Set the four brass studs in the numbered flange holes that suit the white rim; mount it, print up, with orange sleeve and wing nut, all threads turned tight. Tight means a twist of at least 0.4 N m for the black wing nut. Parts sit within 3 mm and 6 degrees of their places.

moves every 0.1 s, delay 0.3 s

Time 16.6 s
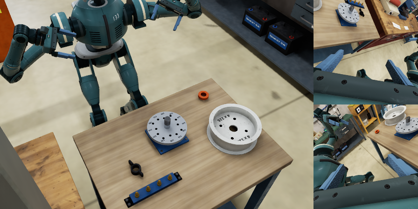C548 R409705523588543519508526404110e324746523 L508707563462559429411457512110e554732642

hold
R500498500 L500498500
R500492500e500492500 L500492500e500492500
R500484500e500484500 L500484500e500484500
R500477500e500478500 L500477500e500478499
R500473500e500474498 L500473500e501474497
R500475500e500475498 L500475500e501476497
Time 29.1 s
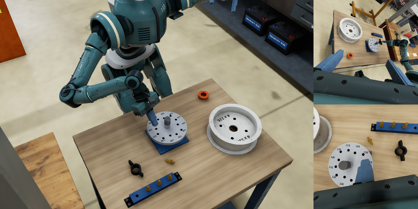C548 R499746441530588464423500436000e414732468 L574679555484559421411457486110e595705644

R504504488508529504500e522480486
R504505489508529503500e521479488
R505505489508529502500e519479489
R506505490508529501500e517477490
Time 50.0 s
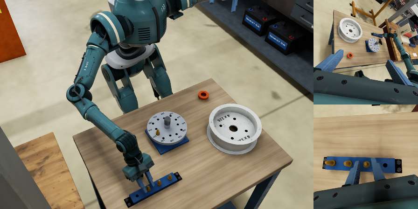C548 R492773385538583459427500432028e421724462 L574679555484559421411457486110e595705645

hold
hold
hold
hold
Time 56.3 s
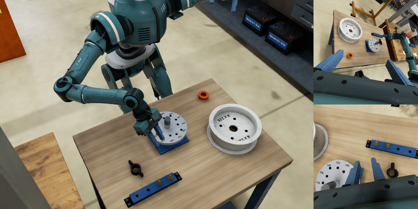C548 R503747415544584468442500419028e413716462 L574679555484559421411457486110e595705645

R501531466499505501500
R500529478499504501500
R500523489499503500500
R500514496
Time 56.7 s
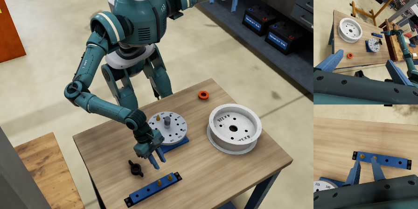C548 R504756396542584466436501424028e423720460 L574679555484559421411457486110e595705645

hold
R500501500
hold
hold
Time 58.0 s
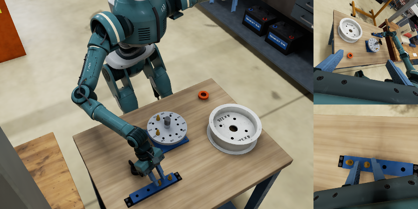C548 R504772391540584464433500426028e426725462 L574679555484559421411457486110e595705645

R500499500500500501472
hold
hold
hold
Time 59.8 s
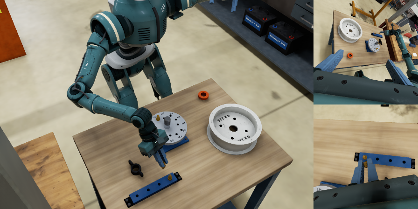C548 R509752406539584463433499426010e422720461 L574679555484559421411457486110e595705645

R519498552e508503499
R518504549500499500500e512504499
R515508542
R511512529
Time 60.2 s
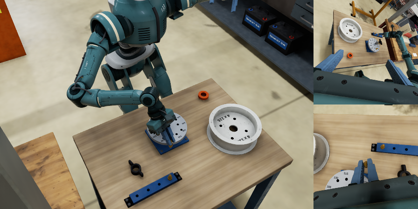C548 R517748428540584464433500426010e424721460 L574679555484559421411457486110e595705645

R505512515
R502508505
hold
R500500500
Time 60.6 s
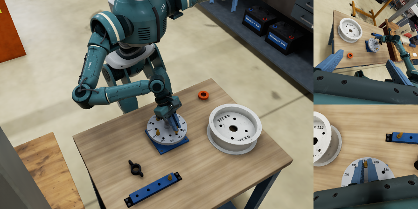C548 R522752443540584464433500426010e428724461 L574679555484559421411457486110e595704645

hold
hold
R500504500
R500509501
R500512501
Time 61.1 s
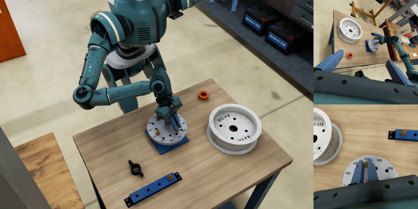C548 R523753444540584464433500425010e428724461 L574679555484559421411457486110e595704645

R500512500
R500512500
R499512500
R499508500
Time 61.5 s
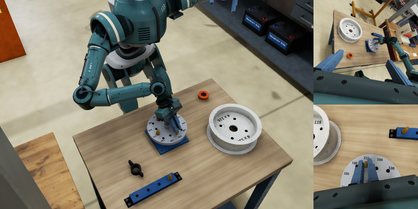C548 R523758444540584464433500426010e427725461 L574679555484559421411457486110e595704645

hold
hold
R500506500501500501518
hold
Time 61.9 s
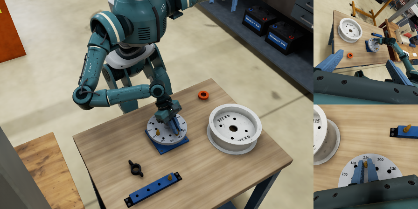C548 R523759444541584464433500426010e426726462 L574679555484559421411457486110e595704645

hold
hold
R499498501
R500493500
R500486498
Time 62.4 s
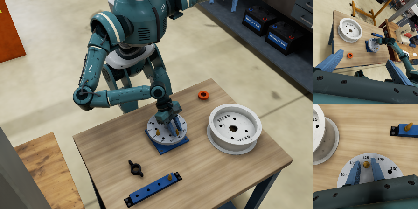C548 R523761444540584464433500426028e427727462 L574679555484559421411457486110e595704645

R499478491
R497473481499499500500
R494479465499498500500
R492490453500498500500
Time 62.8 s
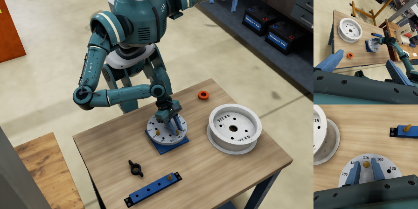C548 R523757443540584464433500425028e427725461 L574679555484559421411457486110e595704645

R491500446500498499500
R491506446499498499500
R491511447499498499500
R492515450499498499500
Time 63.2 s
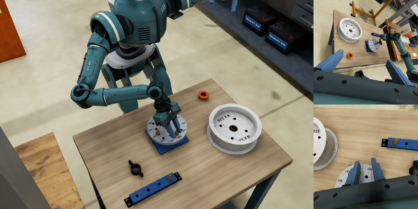C548 R520750428541584465435500424028e425721460 L574679555484559421411457486110e595704645

R493521456499498499500
R494525464499498500500
R496524478
R498518491499499500500
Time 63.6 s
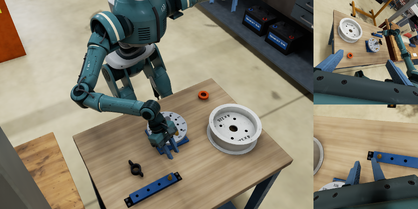C548 R516756404544583466438500422028e427721460 L574679555484559421411457486110e595704645

R500510498
hold
hold
hold
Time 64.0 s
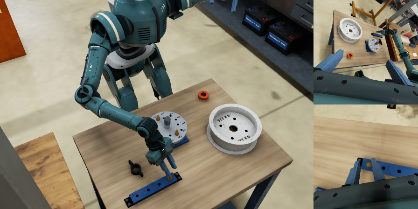C548 R515764398544583466439500421028e430724460 L574679555484559421411457486110e595704645

R500505500
R499511500
R499516500501500500500
R499517499
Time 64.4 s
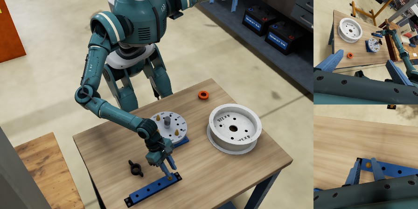C548 R515765398544583465439500421028e430724460 L574679555484559421411457486110e595704645

R500516499
R500512500
R500506500
hold
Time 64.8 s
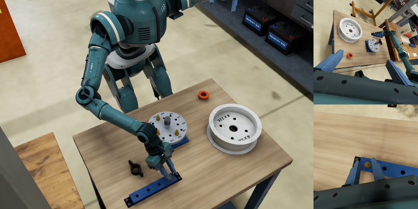C548 R514771398544583466439500421028e430726461 L574679555484559421411457486110e595704645

hold
R501500500500500500472
hold
R500500500
hold
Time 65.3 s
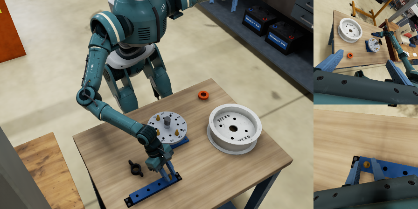C548 R515773397544583466439500421028e430727461 L574679555484559421411457486110e595704645

hold
hold
R500499500
R500493500
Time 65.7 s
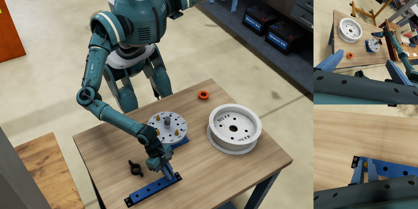C548 R515773397544583466439500421010e430727461 L574679555484559421411457486110e595704645

R500485501
R501475503
R501467508500499500500
R503462520
R505462533500498500500
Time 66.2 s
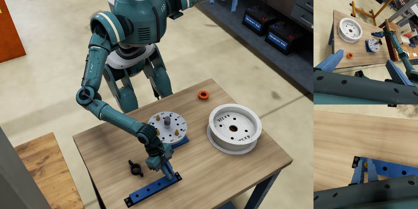C548 R515769398544583466439500421010e430725461 L574679555484559421411457486110e595704645

R506468544500497500500
R506475550
R507482554501498500500
R508487555501497500500
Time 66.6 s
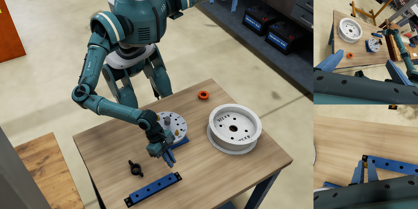C548 R516754408545583466441500419010e425720460 L574679555484559421411457486110e595704645

R508491556501497500500
R507495557500497500500
R507499558500497500500
R508503557e508505499
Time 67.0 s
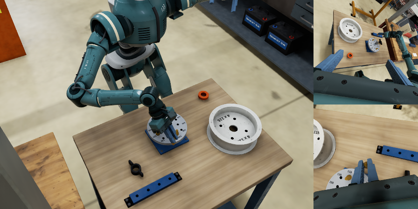C548 R519746430546583468444500417010e422720461 L574679555484559421411457486110e595704645

R507510552501498500500
R506515544501497500500
R504517529
R502514515
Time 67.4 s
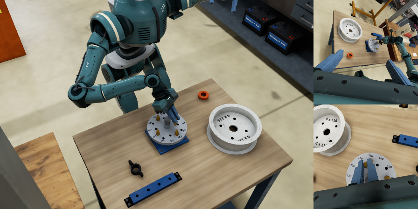C548 R522747454547583470446500416010e425722461 L574679555484559421411457486110e595704645

R500509505
R500503501
hold
hold
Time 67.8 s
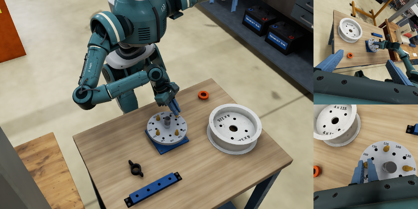C548 R523753465548583471448500414010e427726462 L574679555484559421411457486110e595704645

R500504499
R499507499
R499510499
R499509499
R500510499
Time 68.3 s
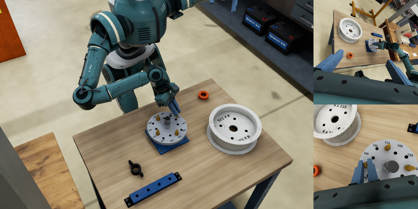C548 R523755464548583472448501414010e426726462 L574679555484559421411457486110e595704645

R500510500
R500510500
R500509500
R500506500
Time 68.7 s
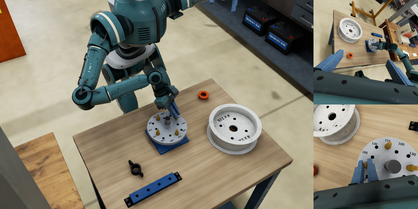C548 R523758464548583471448501415010e425728463 L574679555484559421411457486110e595704645

hold
hold
R500506500500500501518 L502504495
L504509490501499500500
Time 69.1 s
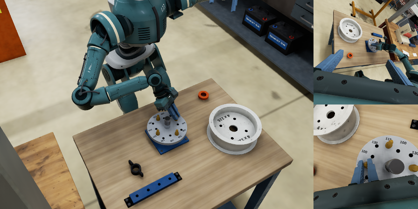C548 R523760464548583471448500415010e425728463 L574679555484559421411457486110e595704645

R500504500 L509517481503497499500
R501498500 L512523473504495499460
R501493500 L514529467504495499460
R501490500 L516532464504494499460
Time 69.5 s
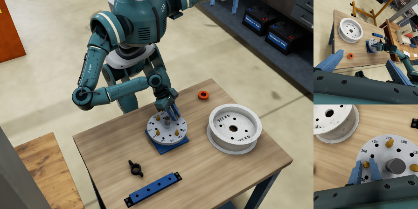C548 R523761464548583471448500415028e425729463 L576683551485561422411458484110e596705643

R503485498501501499500 L517534462504494499460
R507481496501502499522 L516534462504494499460
R513482493502504499500 L516534463505494498467
R518485491503505498500 L517534463505493498500
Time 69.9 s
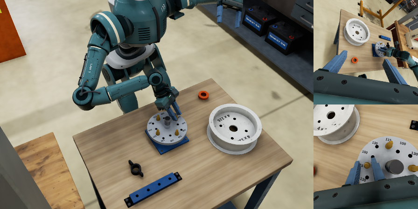C548 R524757464548583471448501415028e426727462 L582696537492566425412460474083e600710632

R524489489503505498500 L517535463505493499500
R528492487503506498500 L517535463504493499500
R531496486503507498500 L517535464504494499500
R531499485503507497500 L517536464505494499500
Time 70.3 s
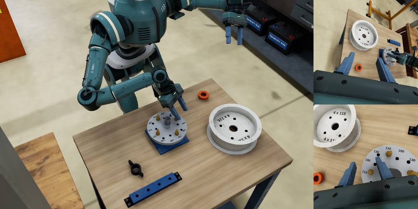C548 R531751460548583471443505418050e434727461 L588711521500571430414465464050e602715619

R531502485503507497500 L517536464505494499500
R530502485503507498500 L516536464504493498500
R530503485503506498500 L516537465504493498500
R530505486503506497500 L516538465505493499500
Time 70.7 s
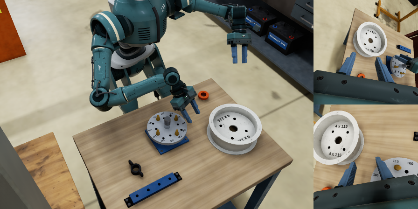C548 R545750453548583471434512426050e447728461 L596727504508576436417470453050e601721606

R527508487503506497500 L516538465505494499500
R523509488503506498500 L516538467504494499500
R518508490502505499500 L515536471504494499500
R515507492502504499500 L513533475504495499500
